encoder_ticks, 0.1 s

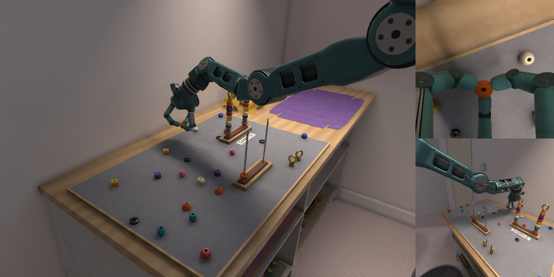R joints 19 55 40 37 -66 111, 709 -150 61, 18 -6 -98, -75 -65 -9, 20, tips 0 -19 136, 15 9 135, -16 9 135. Torso joints 623. Base. Camera 45 607 510, 53 -73 -44, -80 -59 2
2261,2677,2504,2466,1293,3313,20,0,-19,136,15,9,135,-16,9,135,623,0,0,2048

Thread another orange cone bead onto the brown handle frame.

2261,2680,2495,2468,1297,3310,6,0,-18,135,13,7,134,-13,7,134,647,0,0,2048
